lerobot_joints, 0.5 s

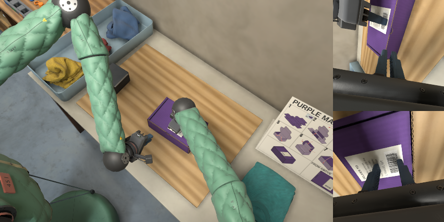R joints 90 46 -108 109 84 -65 145, 732 -164 103, 5 15 -99, -99 -15 -7, 38. L joints 104 0 -122 124 48 -93 -130, 586 -136 162, 76 12 -64, -63 -10 -77, 8. Torso joints 703. Base. Camera 375 -477 1108, 32 35 -88, 72 -69 -1
{"right_j1.pos": 90.1, "right_j2.pos": 45.8, "right_j3.pos": -107.6, "right_j4.pos": 109.4, "right_j5.pos": 84.4, "right_j6.pos": -64.5, "right_j7.pos": 145.4, "right_grip.pos": 34, "left_j1.pos": 103.6, "left_j2.pos": 0.4, "left_j3.pos": -121.8, "left_j4.pos": 123.5, "left_j5.pos": 47.6, "left_j6.pos": -93.4, "left_j7.pos": -129.7, "left_grip.pos": 7, "t1.pos": 703.2, "forward.pos": 0.0, "left.pos": 0.0, "turn_left.pos": 0.0}

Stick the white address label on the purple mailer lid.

{"right_j1.pos": 93.0, "right_j2.pos": 46.9, "right_j3.pos": -107.0, "right_j4.pos": 109.9, "right_j5.pos": 89.2, "right_j6.pos": -67.6, "right_j7.pos": 143.6, "right_grip.pos": 35, "left_j1.pos": 106.2, "left_j2.pos": 4.2, "left_j3.pos": -121.4, "left_j4.pos": 127.7, "left_j5.pos": 47.9, "left_j6.pos": -93.2, "left_j7.pos": -129.9, "left_grip.pos": 49, "t1.pos": 701.0, "forward.pos": 0.0, "left.pos": 0.0, "turn_left.pos": 0.0}
